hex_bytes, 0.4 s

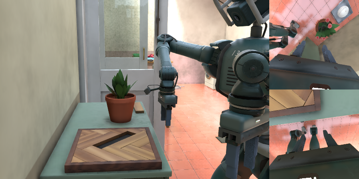R 137 365 1097, -1 100 0, -18 -1 98, 61. L 219 264 491, 0 100 0, -78 0 -62, 58. Base. Camera 433, 0 20 98, 100 0 0

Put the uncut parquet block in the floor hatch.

61DC4682C8077F6BAE71980080080080080080078E800800800
